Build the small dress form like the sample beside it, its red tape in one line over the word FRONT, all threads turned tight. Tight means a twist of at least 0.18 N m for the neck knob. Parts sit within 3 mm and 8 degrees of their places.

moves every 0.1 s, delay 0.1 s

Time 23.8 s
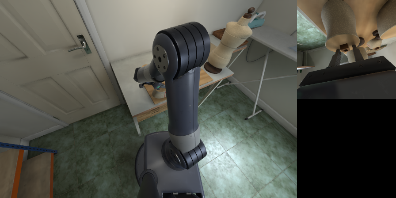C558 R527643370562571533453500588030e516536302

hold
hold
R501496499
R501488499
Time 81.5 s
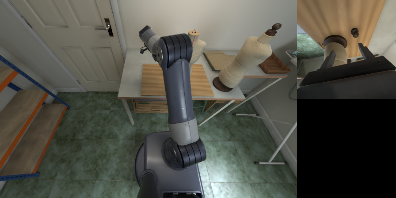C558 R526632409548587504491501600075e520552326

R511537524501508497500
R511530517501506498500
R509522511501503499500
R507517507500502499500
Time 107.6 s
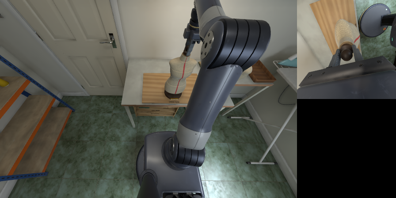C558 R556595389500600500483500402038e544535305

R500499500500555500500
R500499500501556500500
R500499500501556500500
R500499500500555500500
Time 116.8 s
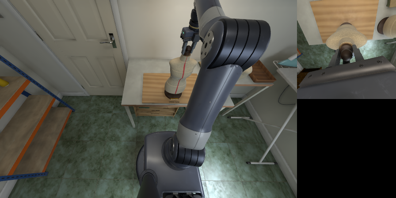C558 R557596389500600500592500539049e544535305

R500500499500444500500
R500500499500444500500
R500499499500445500500
R500499499500445500500
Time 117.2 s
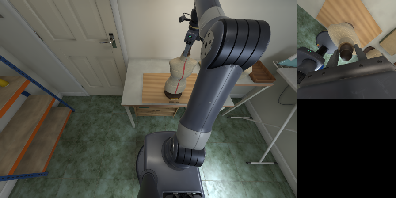C558 R556596389500600500532500595050e544535305

R500499499500445500500
R501500499500444500500
R501500499500445500500
R500499499500445500500
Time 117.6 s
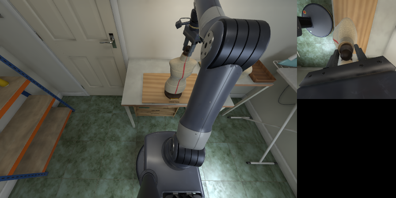C558 R557596389500600500452500588050e544535305

R500499499500444500500
R500499499500444500500
R501500499500445500500
R501500499500445500500
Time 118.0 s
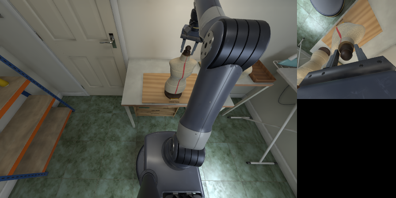C558 R556596389500600500405500532050e544535305

R500499499500445500500
R500499499500444500500
R500499499500444500500
R500500499500445500500
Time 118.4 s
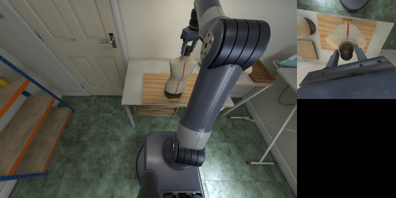C558 R556596389500600500418500442050e544535305

R500500499500445500500
R501499499500445500500
R501499499501445500500
R501499499501444500500
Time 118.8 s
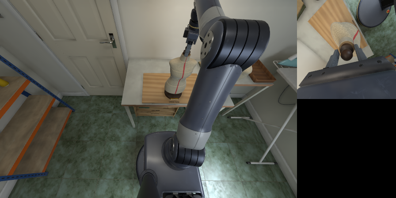C558 R556596389500600500477500403050e544535305

R500499499500444500500
R500500499500445500500
R500500499500445500500
R501499499500445500500
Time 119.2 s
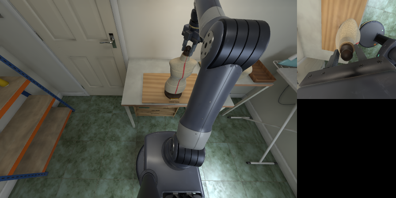C558 R556596389500600500557500418050e544535305

R500499499501448500500
R500499499501468500500
hold
hold
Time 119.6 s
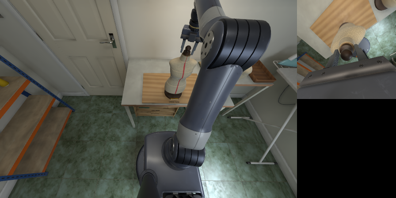C558 R556595389500600500594500465050e544535305

R501500499500500500500
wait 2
R500499499500523500460
R500499499500546500460
R500500499500554500460
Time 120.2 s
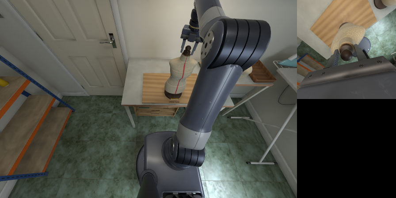C558 R556596389500600500588500453045e544535305

R500500499500554500490
R500500499500554500490
R500500499500554500490
R500500499500555500490
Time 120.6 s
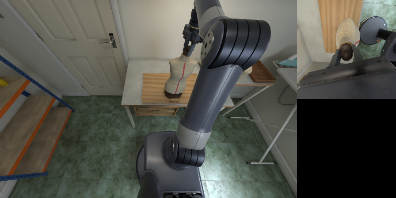C558 R556596389500600500516500401038e544535305

R500500499500555500500
R500500500500555500500
R500500500500555500500
R500500500500554500500
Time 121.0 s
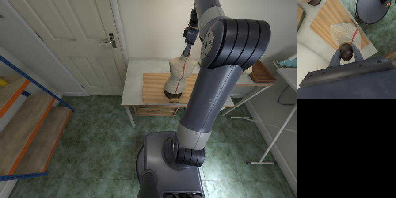C558 R556596389500600500438500421038e544535305

R500500500500554501500
R500500500500554501500
R500500500500555500500
R500500500500554500500
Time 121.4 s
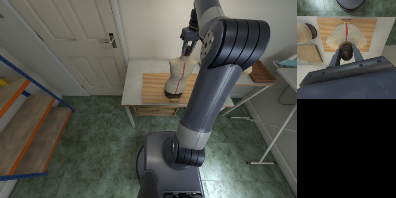C558 R556596389500600500402500482038e544535305

R501500500500554500500
R501500500501554500500
R501500500501555500500
R501500500500555500500
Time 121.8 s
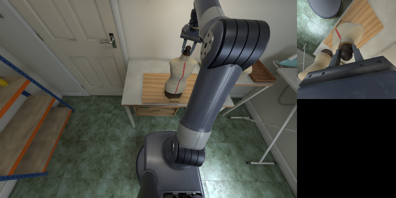C558 R556596389500600500426500567038e544535305

R501500500500555500500
R501500500500554500500
R501500500500550500500
R501500499500532500500
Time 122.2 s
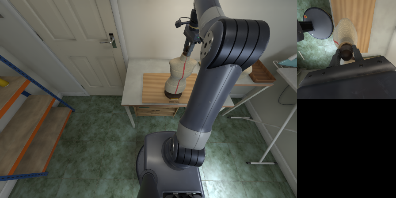C558 R556596389500600500498500600038e544535306

hold
hold
hold
R501500499500516500500
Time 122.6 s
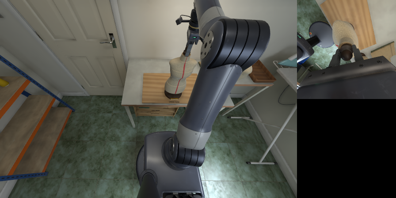C558 R556596389500600500517500598038e544535305

R501500499500532500500
R501500499500537500500
R501500499500536500500
R501500499500537500500
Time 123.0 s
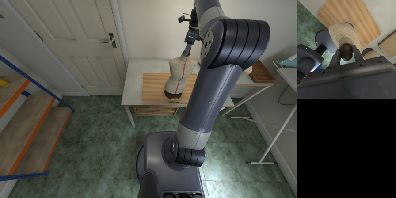C558 R556596389500600500558500581038e544535305

R501500499500535500500
R501500499500522500500
hold
hold
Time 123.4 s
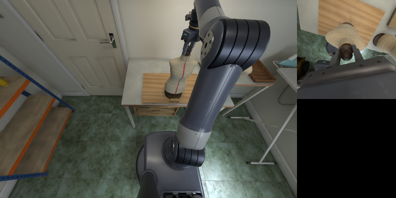C558 R556596389500600500585500553038e544535305

hold
R501500499500475500512
R501500499500451500500
R500500499500443500500
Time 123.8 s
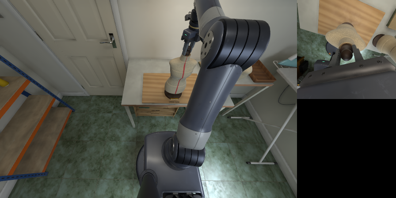C558 R556596389500600500577500564041e544535305

R500499499501441500500
R500499499501441500500
R501499499500441500500
R500500499500441500500
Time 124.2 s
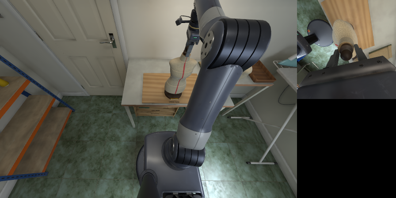C558 R556596389500600501489499599050e544535305

R500500499500442500500
R500499499500441500500
R500499499500445500500
R501499499500466500500
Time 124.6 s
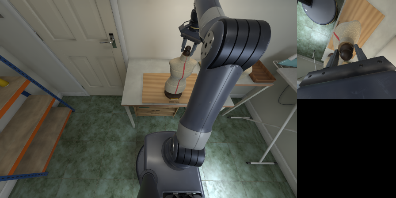C558 R556596389500600500416500554050e544535305

hold
hold
R500500499
R500500499500503500460
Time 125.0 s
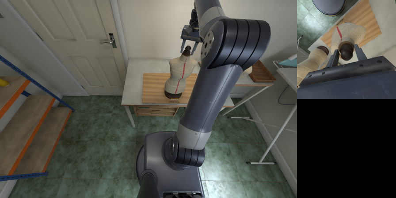C558 R557596389500600500407500537050e544535305

R500500499500515500460
R500499499500529500460
R500499499500535500500
R500499499500536500500
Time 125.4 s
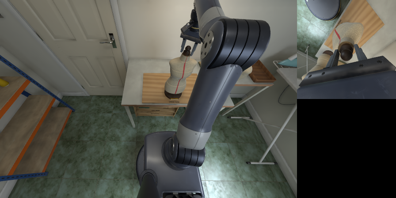C558 R556596389500600500426500568049e544535305

R501500499500536500500
R501500499500537500460
R500500499500537500500
R500500499500537500500
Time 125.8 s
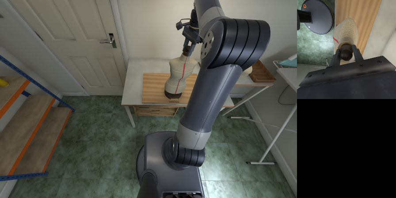C558 R556596389500600500473500596038e544535305

R500500499500537500500
R501500499500535500500
R501500499500527500500
R500499499500490500500
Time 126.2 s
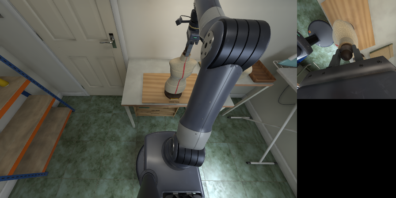C558 R556596389500600500518500598038e544535305

hold
hold
hold
hold
R500499499500505500500
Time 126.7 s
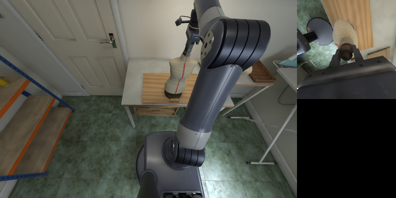C558 R556596389500600500505500600038e544535305

R500499499500511500500
R500499499500514500500
R500499499500515500500
R500499499500515500500
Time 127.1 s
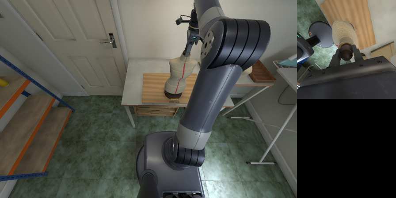C558 R556596389500600500520500598038e544535305

R500499499500514500500
R500499499500509500500
hold
hold
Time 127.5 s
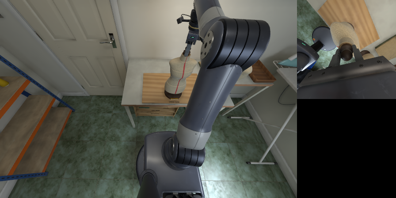C558 R556596389500600500534500594038e544535305

hold
hold
R501499499
hold
hold
R501499498500501500524
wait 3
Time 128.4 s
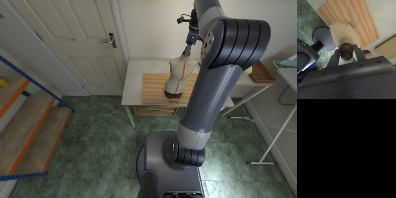C558 R556596389500600500535500594051e544535305

hold
hold
R500495499
R500488499
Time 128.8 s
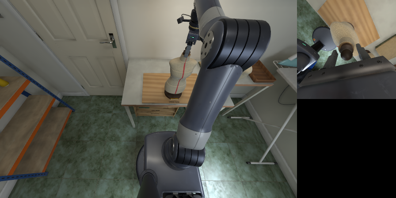C558 R556595389500600500535500594062e544535305

R501478498
R502468497
R509464488
R520467475
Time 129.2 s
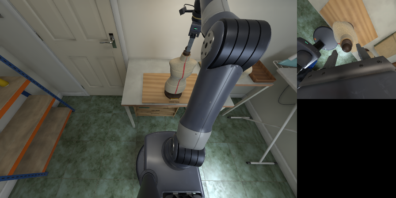C558 R558583387500600500535500594062e544534304

R530475463
R535488456
R533497458
R527501465500500500500
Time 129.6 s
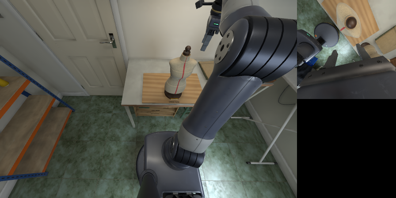C558 R572576370500600500535500594062e546529290

R520502474
R514501482
R508500490
R503500496
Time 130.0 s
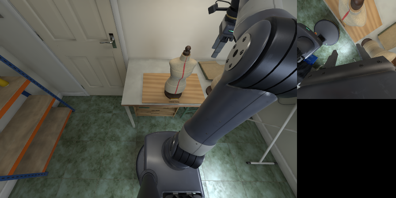C558 R578577362500600500535500594062e546527284

hold
hold
hold
hold
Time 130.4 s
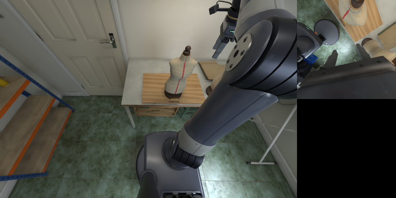C558 R578577362500600500535500594062e546527284

R500500500
hold
R500500500
R500500500
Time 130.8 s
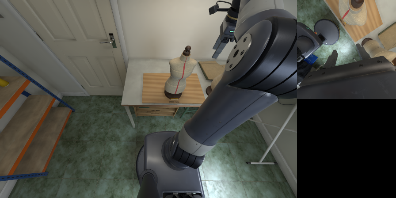C558 R578577362500600500535500594062e546527284

hold
hold
hold
hold
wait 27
done
